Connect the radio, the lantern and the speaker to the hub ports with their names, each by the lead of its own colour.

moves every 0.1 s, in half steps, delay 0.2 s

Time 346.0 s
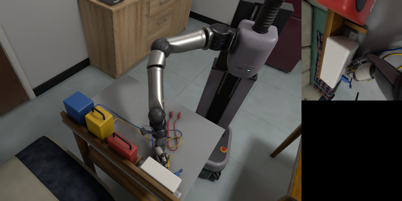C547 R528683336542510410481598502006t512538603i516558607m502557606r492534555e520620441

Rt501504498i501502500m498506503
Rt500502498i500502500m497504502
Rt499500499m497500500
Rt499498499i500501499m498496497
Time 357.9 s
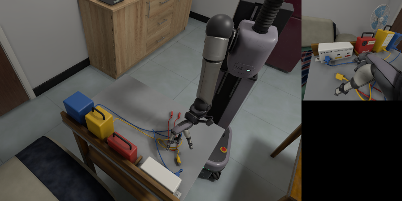C547 R543679355506579439400501491060t513490603i513589604m505537567r492534555e564576410

Rt500509501i500495502
hold
Ri500496501
Rt499505500i500495500
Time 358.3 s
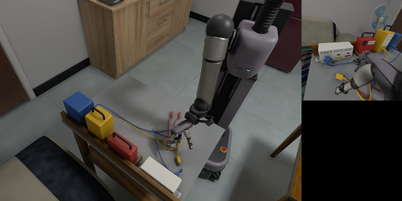C547 R543679355506579439400501491054t513495604i513587605m505536563r492534555e564576410

Rt500505500i500495500
Rt500506500i500495500
Rt500506500i500495500
Rt500505500i500495500
Rt500504500i500495500
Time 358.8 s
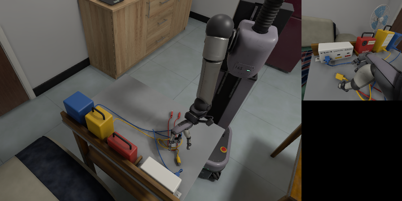C547 R543679355506579439400501491039t513505604i513578605m505536563r492534555e564576410

Rt500504500i500495500
Ri500495500
Rt500503500i500495500
Rt500503500i500495500
Rt500504500i500495500
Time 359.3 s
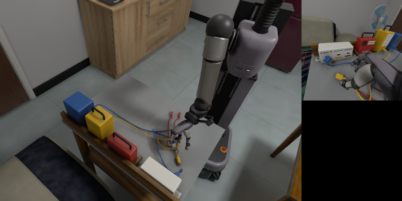C547 R543679355506579439400501491030t513510604i513570605m505536563r492534555e564576410

Rt500504500i500495500
Rt500504500i500495500
Rt500504500i500495500
Rt500504500i500495500
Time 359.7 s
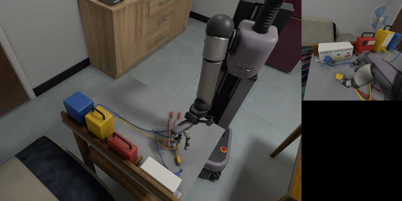C547 R543679355506579439400501491023t513514604i513564605m505536563r492534555e564576410

Rt500504500i500495500
Rt500504500i500495500
Rt500504500i500495500
Rt500504500i500495500
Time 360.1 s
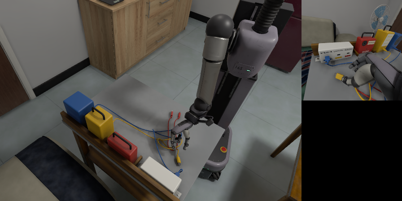C547 R543679355506579439400501491016t513519604i513558605m505536563r492534555e564576410

Rt500504500i500495500
Rt500504500i500495500
Rt499504500i500494500
Rt499505500
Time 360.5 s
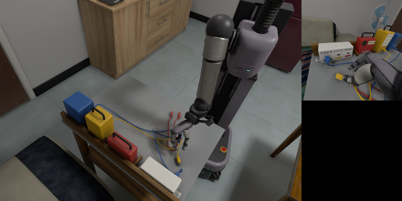C547 R543679355506579439400501491008t513523605i513553606m505536563r492534555e564576410

Rt500505500
hold
Rt501506498i501494498m500501499
Rt500502500i500500499m500501500
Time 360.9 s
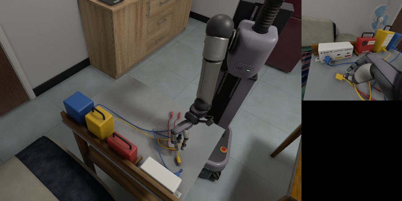C547 R543679355506579439400501491000t513529605i513548606m505536563r492534555e564576410

Ri500501500
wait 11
R502500502
R502504500500498502500
R500508498500496502500
R499510496500492502500
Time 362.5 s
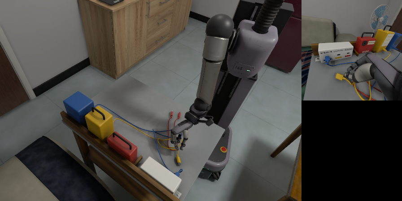C547 R543679355506579439400501491000t513531605i514547605m505537563r492534555e564577410

R499512496500492500500
R499514496500492500500
R499514496500492500500
R499514496500492500500
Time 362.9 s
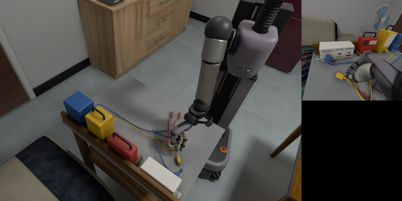C547 R542681355508579439401500487000t513531605i514547605m505537563r492534555e563578409

R500514498500492500500
R502514498500492500500
R502512498
R502510500
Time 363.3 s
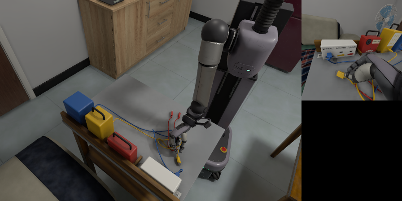C547 R542684354511579440402500483000t513531605i514547605m505537563r492534555e560581408

R500510500
R502510500
R502510500
R502508502
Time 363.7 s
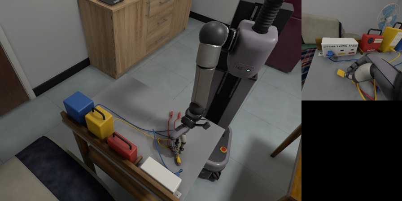C547 R542686354512579440402500480000t513531605i514547605m505537563r492534555e559582408

hold
hold
R502500500
hold
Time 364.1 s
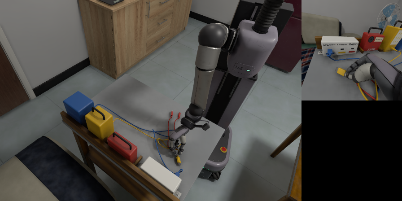C547 R542688354512579440402500480000t513531605i514547605m505537563r492534555e559584407

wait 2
R505496493
R508494486
R511494480
R512496476
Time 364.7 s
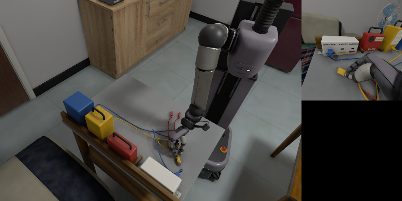C547 R542688353512579440402500480000t513531605i514547605m505537563r492534555e559584407

R509500480
R505506485
R501508494
R498510498
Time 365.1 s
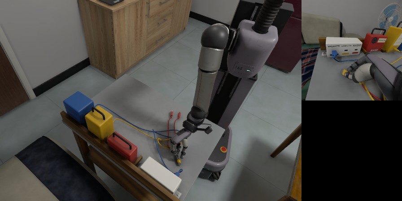C547 R544687349512579440402500480000t513531605i514547605m505537563r492534555e561585406

R498510500
R498508500
R498504500i500501500
R498500502
